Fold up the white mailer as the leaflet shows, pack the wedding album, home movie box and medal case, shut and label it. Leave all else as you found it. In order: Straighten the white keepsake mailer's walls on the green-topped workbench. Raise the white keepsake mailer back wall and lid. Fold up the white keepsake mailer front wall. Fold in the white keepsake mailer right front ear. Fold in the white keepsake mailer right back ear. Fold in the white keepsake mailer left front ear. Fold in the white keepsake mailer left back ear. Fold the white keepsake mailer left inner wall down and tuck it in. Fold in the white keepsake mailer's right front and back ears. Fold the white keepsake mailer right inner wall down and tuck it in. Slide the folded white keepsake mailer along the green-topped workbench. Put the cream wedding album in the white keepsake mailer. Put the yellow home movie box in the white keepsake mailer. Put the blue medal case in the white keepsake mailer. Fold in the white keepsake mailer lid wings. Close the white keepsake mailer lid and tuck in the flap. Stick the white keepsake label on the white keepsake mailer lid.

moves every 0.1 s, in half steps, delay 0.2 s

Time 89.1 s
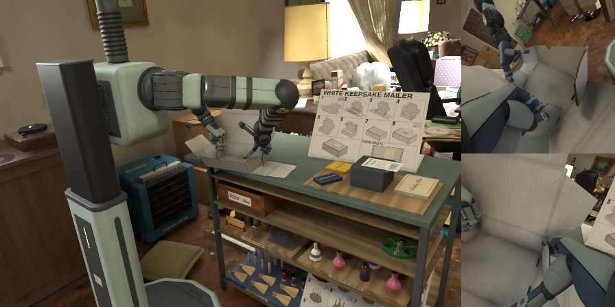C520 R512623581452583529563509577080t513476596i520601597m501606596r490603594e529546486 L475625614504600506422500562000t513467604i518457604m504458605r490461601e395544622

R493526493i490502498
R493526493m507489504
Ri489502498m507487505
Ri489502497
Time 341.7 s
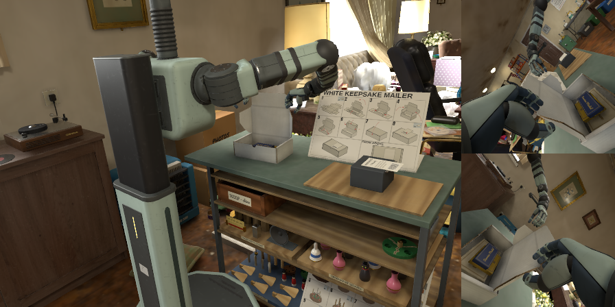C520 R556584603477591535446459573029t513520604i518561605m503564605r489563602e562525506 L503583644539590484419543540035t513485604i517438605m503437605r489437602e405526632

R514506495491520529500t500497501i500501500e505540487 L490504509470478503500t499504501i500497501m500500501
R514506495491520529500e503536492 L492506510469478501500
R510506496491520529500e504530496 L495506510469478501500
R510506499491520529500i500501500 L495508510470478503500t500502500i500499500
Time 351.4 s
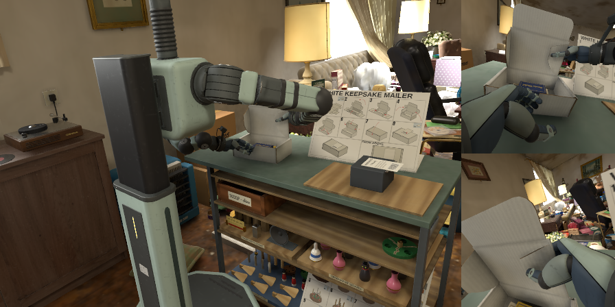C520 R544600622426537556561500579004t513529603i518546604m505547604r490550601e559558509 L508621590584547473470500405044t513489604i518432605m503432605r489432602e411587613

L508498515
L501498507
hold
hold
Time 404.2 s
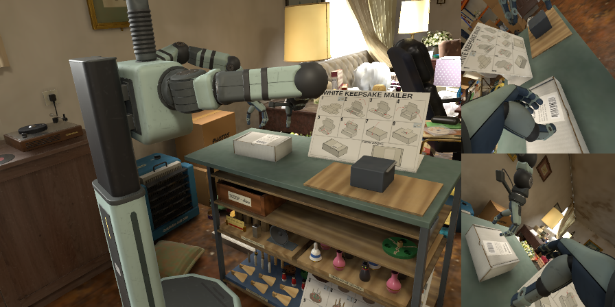C520 R547583568491589545518457589080t512489603i518589604m504590605r489590602e541533457 L517600612475597500406476524040t513487604i518435605m504434605r490434602e443520623

R494498498
R492496497
hold
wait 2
L485462507498496496500t500503500i500497500m499497500r500497500
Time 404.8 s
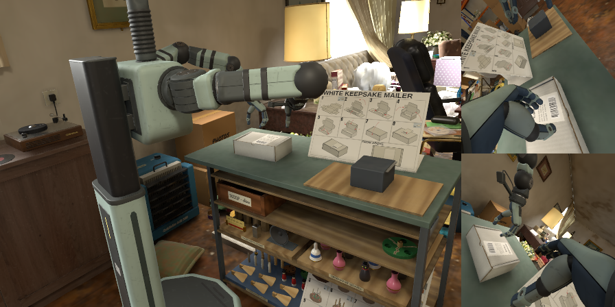C520 R546583568492589545518457589080t512489603i518589604m504590605r489590602e540532456 L517600612475597500406476524040t513487604i518435605m504434605r490434602e443520623

L468430513499490492500t500506500i500493500m499494500r500493500
L443434523498482486500t500509500i500491500m500491500r500490500
L427454528496478482500t500511500i500489500m500490500r500489500
L421468533493476480500t500511500i500489500m500489500r500489500e379516535
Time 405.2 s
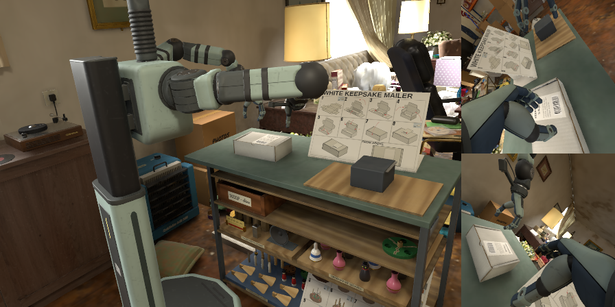C520 R546583568491589545518457589080t512489603i518589604m504590605r489590602e540532457 L513591614479598498404480520049t513491604i518430605m503430605r490430602e437517625

L421476533494474478500t500511500i500490500m500489500r500491500e378528527
L422480532495474479500t500511499i500491499m500489500r500489500
L423478530495476479500i500494499
L421478529494476481500
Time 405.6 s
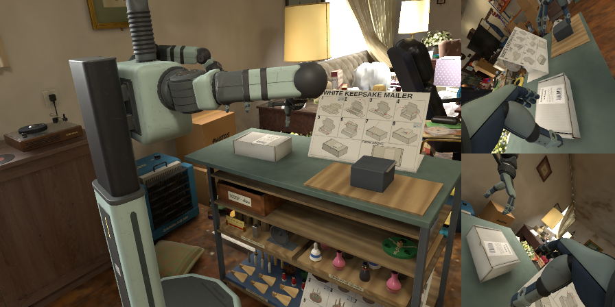C520 R546582568491589545518457589080t512489603i518589604m504590605r489590602e540533456 L497584621496600491400496502077t513506604i518415605m503416606r490416602e411518632

L421480529494474481500
L420480531495474479500
L427482528494476481500
L455488517497486488500
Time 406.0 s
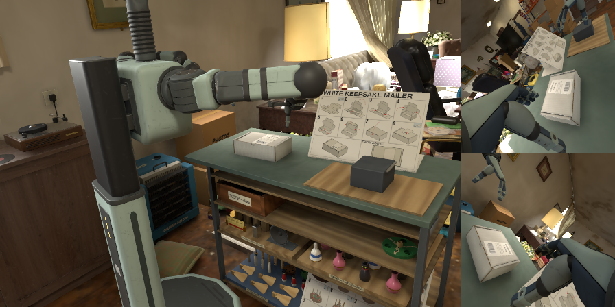C520 R546582568491589545518457589080t512489603i518589604m504590605r489590602e540533457 L481580628513598488402511482081t513511603i518412605m503410606r490409602e385526631

L485496504
hold
hold
hold
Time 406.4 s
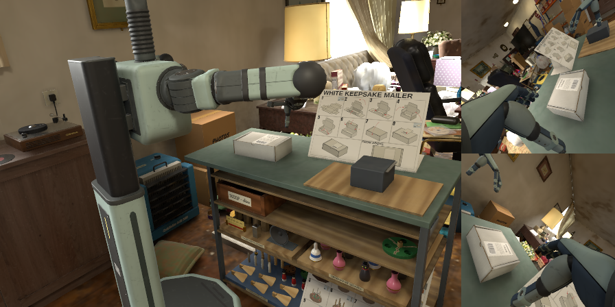C520 R546582568492589544518457589080t512489603i518589604m504590605r489590602e541533457 L473578632522597488405518474081t513511603i518412605m503410606r490409602e371533626

hold
hold
hold
hold
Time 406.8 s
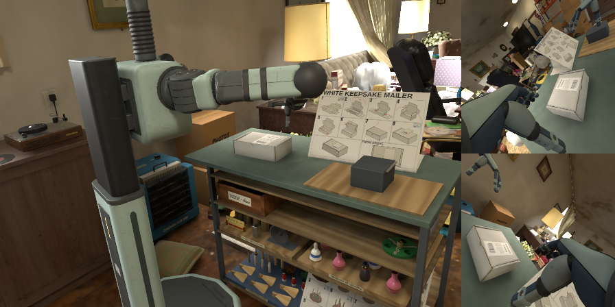C520 R546583568491589544518458589080t512489603i518589604m504590605r489590602e541533457 L474578631521597488405518474081t513511603i518412605m503410606r490409602e371533626

hold
hold
hold
hold
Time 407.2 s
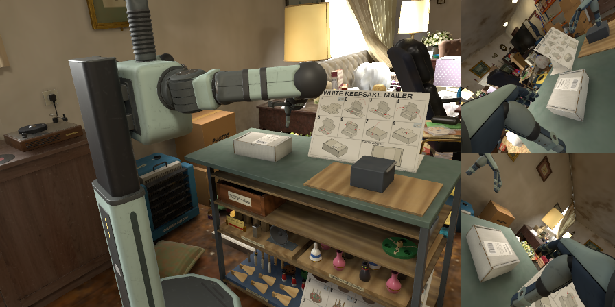C520 R546583568492589544518458589080t512489603i518589604m504590605r489590602e541533457 L474578631521597488405518474081t513511603i518412605m503410606r490409602e371533626

hold
hold
hold
hold
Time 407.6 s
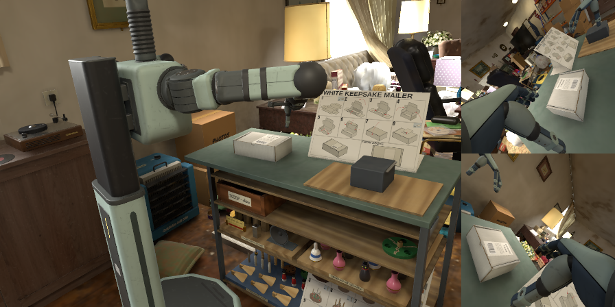C520 R546583568492589544518457589080t512489603i518589604m504590605r489590602e541533457 L474578631521597488405518474081t513511603i518412605m503410606r490409602e371533626

done
